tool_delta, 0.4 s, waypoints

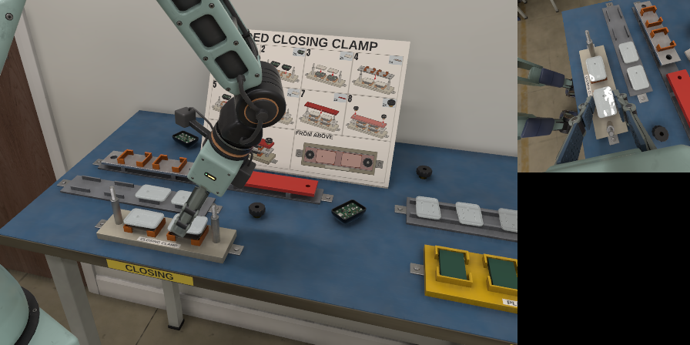R -124 486 623, -44 87 21, 28 -9 96, 42. Base. Camera 549, 0 54 84, 100 0 0

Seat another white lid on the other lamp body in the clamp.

R495502504509510506495 B500500500
